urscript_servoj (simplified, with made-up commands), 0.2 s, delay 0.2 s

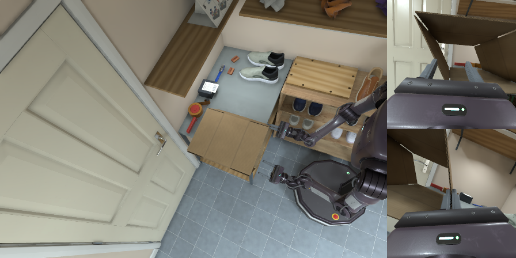R joints 18 6 -71 43 71 21 -157, 571 -62 918, 93 17 31, 1 -89 46, 3. L joints -6 11 -30 62 52 48 -144, 506 214 905, 93 1 38, 2 -100 0, 70. Torso joints 838. Base. Camera 401 619 2394, 38 -28 -88, -86 -45 -23
right: servoj([0.3215, 0.1058, -1.2464, 0.7576, 1.2316, 0.3696, -2.7364])
right: rq_move(249)
left: servoj([-0.0996, 0.1852, -0.5319, 1.0833, 0.9114, 0.8298, -2.5046])
left: rq_move(93)
set_torso([0.838])
set_base([0.000, 0.000, 0.0000])

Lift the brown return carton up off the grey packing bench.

right: servoj([0.2565, 0.1095, -1.0798, 0.8246, 1.2503, 0.4093, -2.3807])
right: rq_move(255)
left: servoj([-0.0939, 0.1865, -0.5333, 1.0844, 0.9076, 0.8221, -2.5053])
set_base([0.000, 0.000, 0.0003])
